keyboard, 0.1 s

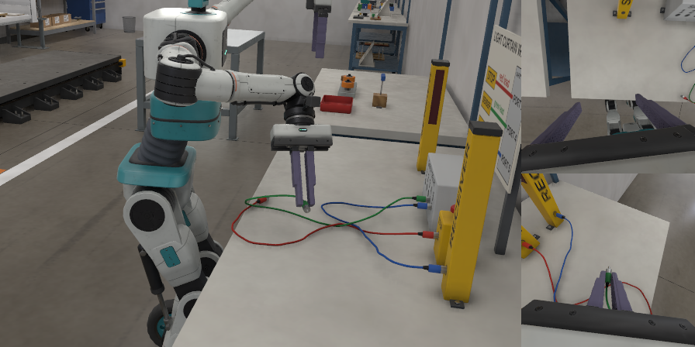R 118 474 1152, 8 81 -58, -99 0 -14, 14. L 186 246 1807, 0 100 0, 0 0 -100, 128. Base. Camera 573, 2 34 94, 100 -5 0

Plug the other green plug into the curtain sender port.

R> d14 r3 w22 q3 x13
